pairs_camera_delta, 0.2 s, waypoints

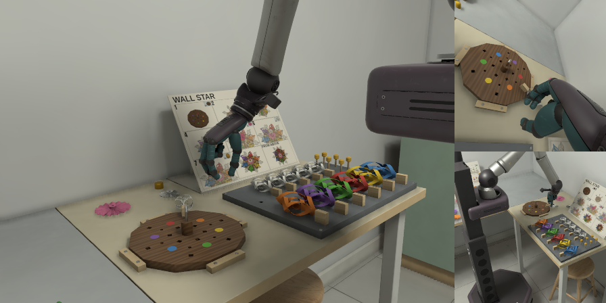R -9 48 858, 3 97 25, -93 12 -35, 24, tips 15 27 125, 24 67 125, 7 66 125, -10 41 66, -21 39 60. Base. Camera 339, -3 -97 -24

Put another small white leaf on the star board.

position x=+80 y=-12 z=+38 rotation rx=-0.9 ry=-10.2 rz=-2.4 grip=+1 thumb thumb_x=+0 thumb_y=+0 thumb_z=-1 index index_x=+0 index_y=+0 index_z=+0 middle middle_x=+0 middle_y=+0 middle_z=+0 ring ring_x=+0 ring_y=-1 ring_z=+0 little little_x=+0 little_y=+0 little_z=-1 | base forward=+0 left=-1 turn_left=+0.0
